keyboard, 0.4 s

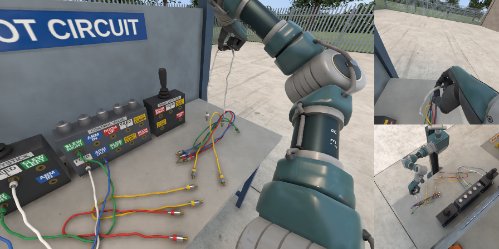R 145 101 624, -17 89 42, 92 -1 39, 0, tips 17 42 107, 19 51 108, 7 45 63, -10 43 56, -22 42 51. Base. Head -42 36. Camera 537, 0 59 81, 100 0 0

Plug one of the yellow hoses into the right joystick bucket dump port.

> a1 r31 s39 B 0 0 -0.1
